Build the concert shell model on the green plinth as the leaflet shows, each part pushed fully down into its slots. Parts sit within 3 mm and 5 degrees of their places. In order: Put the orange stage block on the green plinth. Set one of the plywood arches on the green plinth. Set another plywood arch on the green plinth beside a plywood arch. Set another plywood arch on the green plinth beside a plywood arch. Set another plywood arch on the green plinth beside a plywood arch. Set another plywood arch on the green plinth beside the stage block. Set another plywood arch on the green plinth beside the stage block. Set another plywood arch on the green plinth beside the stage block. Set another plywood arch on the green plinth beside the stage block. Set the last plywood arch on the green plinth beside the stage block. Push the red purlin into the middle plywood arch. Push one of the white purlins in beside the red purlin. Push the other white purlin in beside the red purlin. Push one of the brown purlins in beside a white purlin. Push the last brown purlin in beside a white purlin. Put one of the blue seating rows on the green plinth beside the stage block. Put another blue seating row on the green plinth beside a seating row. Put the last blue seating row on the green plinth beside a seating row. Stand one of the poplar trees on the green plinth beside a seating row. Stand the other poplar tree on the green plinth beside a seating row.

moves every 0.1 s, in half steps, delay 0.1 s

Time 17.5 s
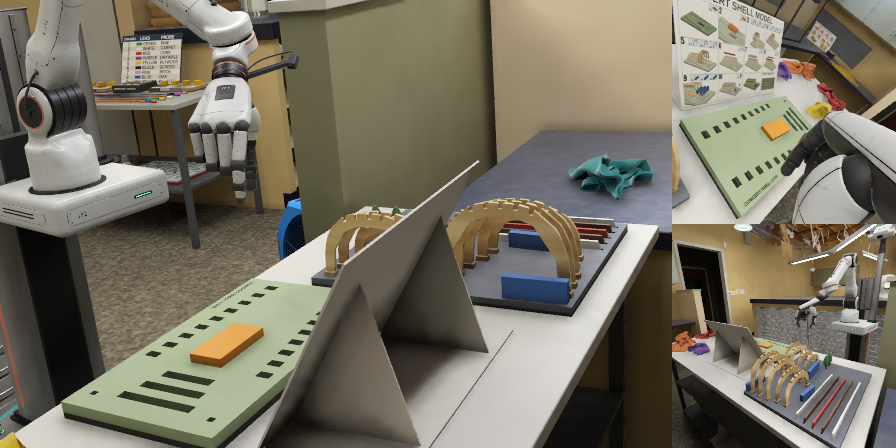C517 R450587621500600492484492402040t521524676i521608678m509562605r486557594l470555585e369479702

R505476591501538504500
R503478591501536504500
R503484589503534501500
R503488583503534501500
R503500562503528503500
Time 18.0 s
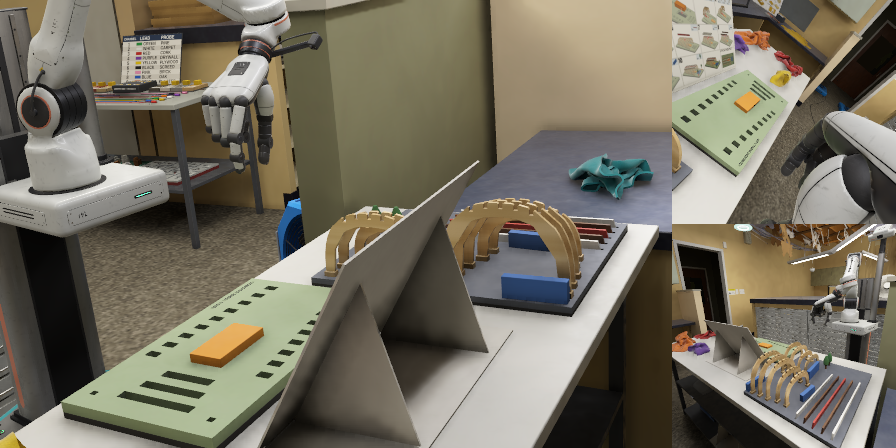C517 R452582645498600492451491413040t521524676i521608678m509562605r486557594l470555585e374480707

R502510539503518503500
R500508519503510501500
hold
hold
hold
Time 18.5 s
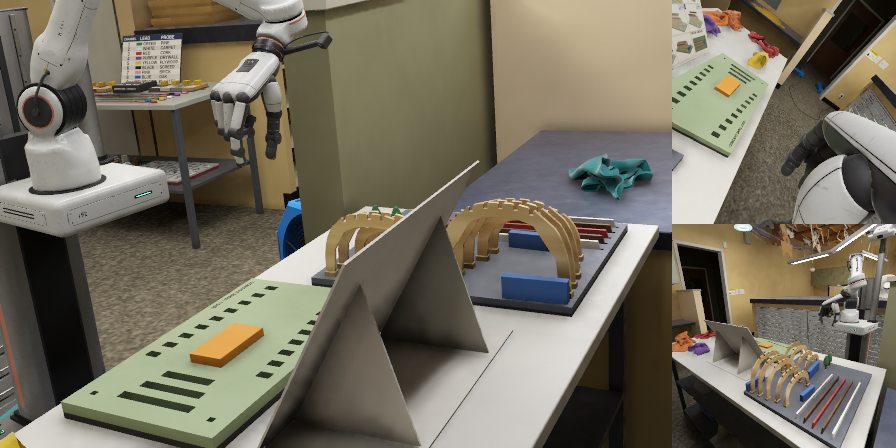C517 R453583653496600493441491420040t521524676i521608678m509562605r486557594l470555585e378482708

B503501500
B511504500
B522508500
B533512500
B544516500
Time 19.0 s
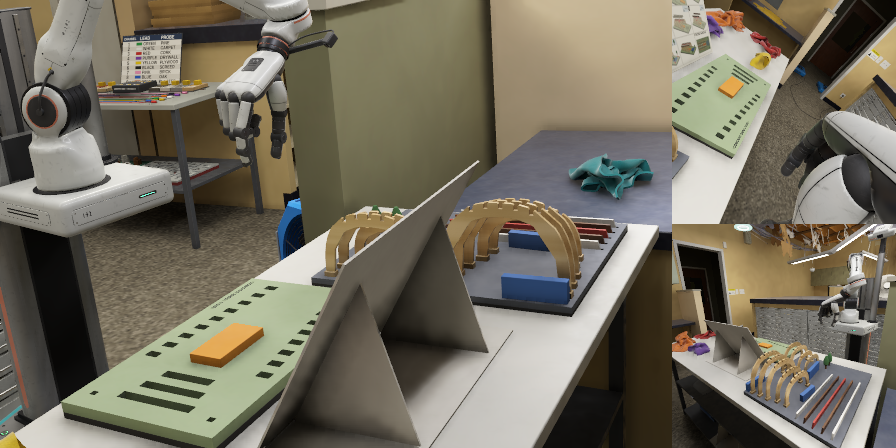C517 R459583650496600493441492419040t521524676i521608678m509562605r486557594l470555585e386482705

B551519501
B556520501
B559521500
B559522500
B557521501
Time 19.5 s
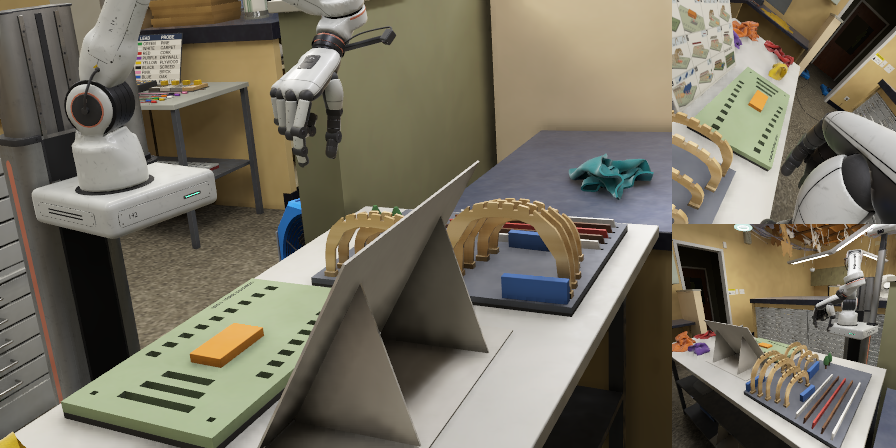C517 R489583639496600493441492419040t521524676i521608678m509562605r486557594l470555585e417482693

B552519501
B546516500
B538514500
B527510500
B515506500
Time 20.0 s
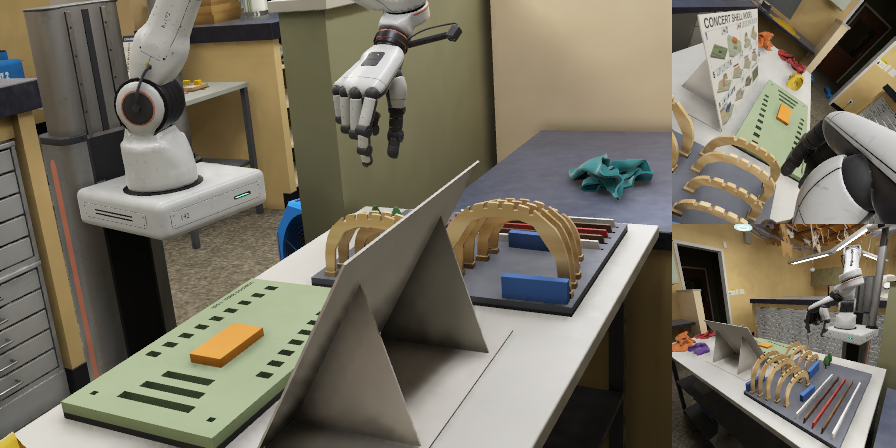C517 R515583630495600493442492419040t522524676i521608678m509562605r486557594l470555585e440482684

hold
hold
hold
hold
R499498498t500502500i500499500
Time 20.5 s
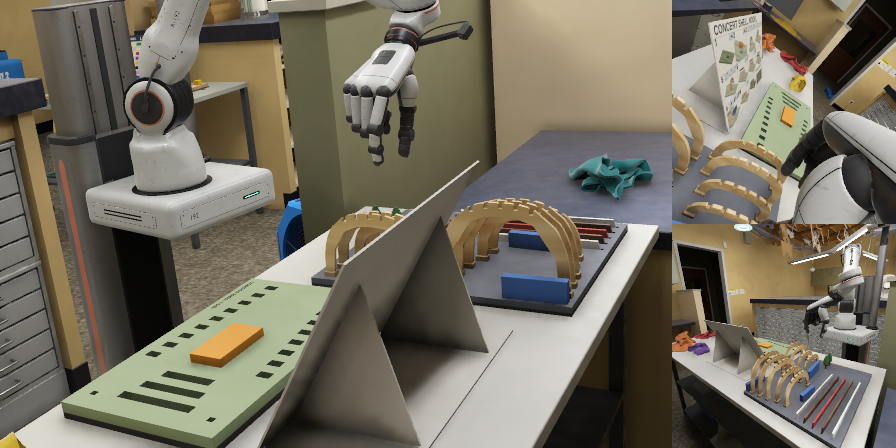C517 R516583629496600493442492419040t521524676i521608678m509562605r486557594l470555585e441482684

Rt500508500i500493500
R498506501t500512500i500488500
R500520500t500512500i500488500
R504532499t500510500i500488500
R504540499501500497500t500510500i501488500
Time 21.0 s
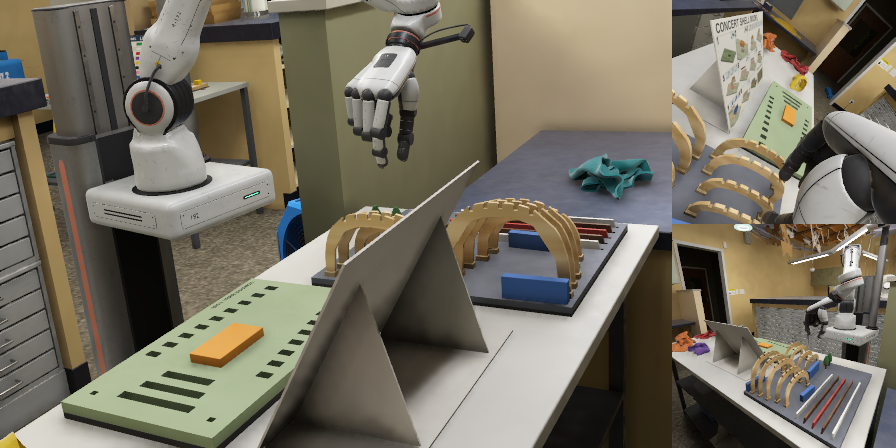C517 R517586629496600493442492419021t522537676i522597678m509562605r486557594l470555585e444483684

R504546499t500509500i501488500
R503546497t500510500i500494500
R501546497t500503500i500495500
R501540497t500503500
R500534500501500497500t500501499i501496499r500500499
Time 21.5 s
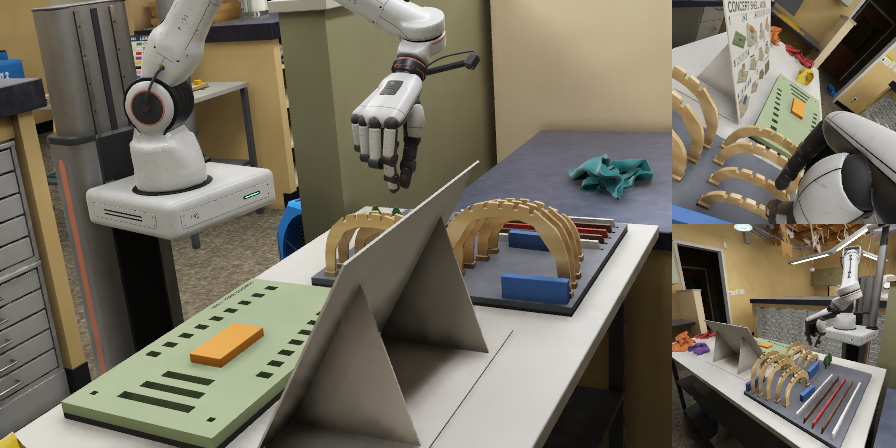C517 R519599629496600494441493419003t522549677i522583678m509562605r486557594l470555585e449487682

R498526501t500507498i501492497m500500497r500501497l500501497
R496518499t499500500i500499500m500501500r500501500l500501500
R497512499t500503500i500498500m500500499r500500499l500500499
Rt501505499i501495499m500500496r500500496l500500497
R498500501t500499501i499503501m500500501r500500501l500499501
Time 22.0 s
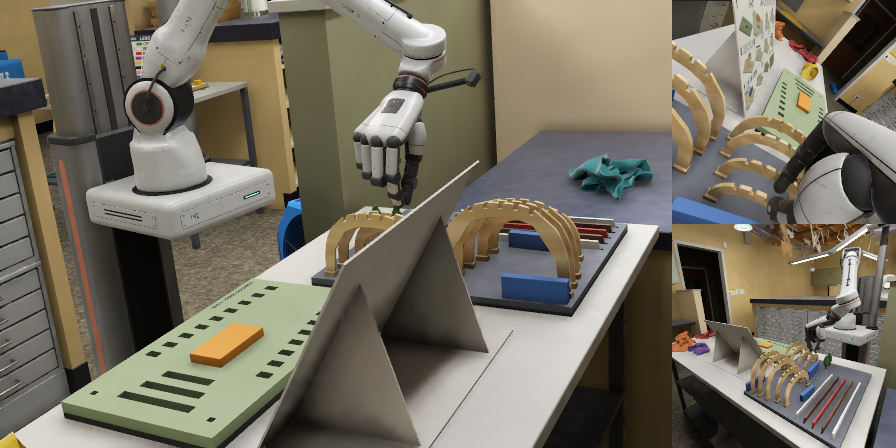C517 R519605629497600494441494419000t521553676i523578677m509562604r486557593l470556583e451488682

hold
Rm500500503l501500503
R496500499i500502500m500500501
R494508494
R491516490
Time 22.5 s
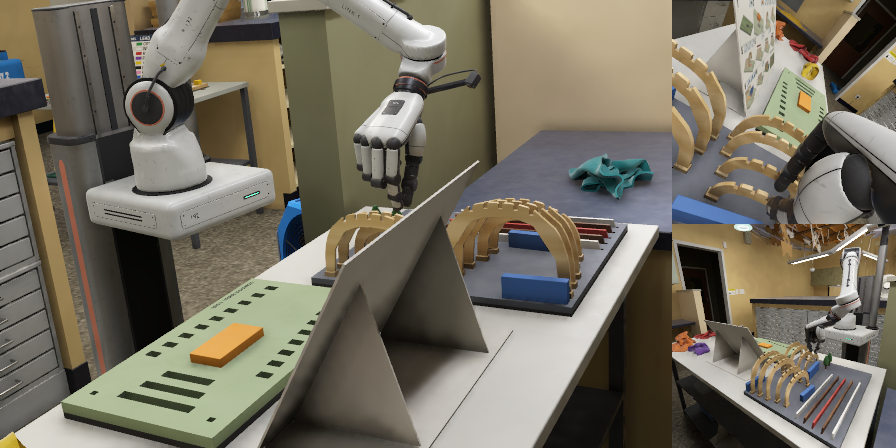C517 R519606629497600494441494419000t521551677i523581678m509562605r486557594l470555585e451489681

R491524492
R494526495
R497522499
R498514501
R498506501
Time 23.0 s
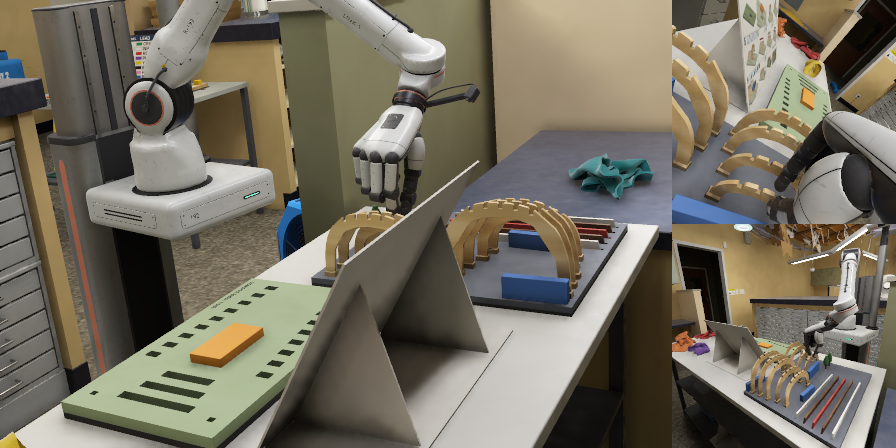C517 R518612627497600494441494419000t521551677i523582678m509562606r486558594l470556585e454490680

hold
R496498499
hold
hold
hold
